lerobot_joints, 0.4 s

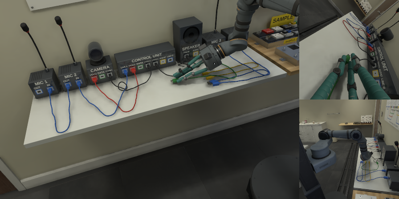R joints -43 96 81 89 -67 -73 121, 625 -51 793, 78 43 -46, 39 23 89, 20. Torso joints 763. Base. Camera 338 789 1389, 37 -69 -63, -91 -39 -11
{"j1.pos": -43.3, "j2.pos": 95.9, "j3.pos": 81.0, "j4.pos": 89.2, "j5.pos": -66.7, "j6.pos": -72.9, "j7.pos": 120.6, "grip.pos": 16, "t1.pos": 763.0, "forward.pos": 0.0, "left.pos": 0.0, "turn_left.pos": 0.0}

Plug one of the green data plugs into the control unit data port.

{"j1.pos": -42.5, "j2.pos": 95.1, "j3.pos": 82.6, "j4.pos": 88.0, "j5.pos": -66.4, "j6.pos": -72.9, "j7.pos": 120.1, "grip.pos": 7, "t1.pos": 763.1, "forward.pos": 0.2, "left.pos": 0.0, "turn_left.pos": 0.0}
